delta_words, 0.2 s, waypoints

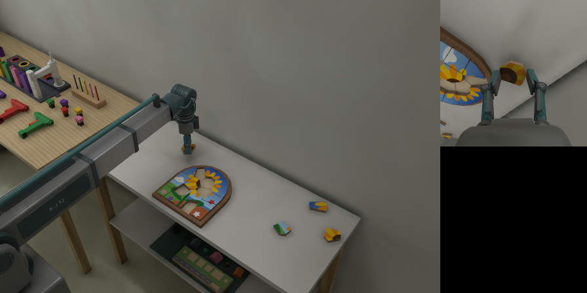R -142 1053 1201, 0 100 1, -7 -1 100, 51. Base. Camera 1116, -1 66 75, 100 2 0

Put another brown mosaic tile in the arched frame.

R right 28 near 54 cw 29 close 5
